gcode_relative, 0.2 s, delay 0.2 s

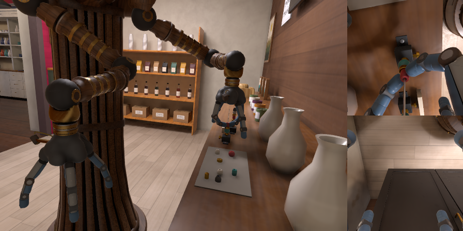R 572 -165 901, 0 0 -100, 0 100 0, 195, tips 0 -110 179, 109 0 179, 0 109 179, -109 0 179. L 521 471 1017, 0 0 -100, -17 -99 0, 10, tips 0 15 162, 115 0 177, 0 -15 162, -116 0 177. Base. Camera 1189 -190 1273, -84 49 -23, 49 87 5

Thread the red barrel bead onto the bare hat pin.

T2 G91 G1 X0.2 Y0.0 Z0.6 A0.0 B0.0 C0.0 S10.9
T2 M100 (thumb) 0.0 2.1 1.0
T2 M100 (middle) 0.0 -3.1 1.1
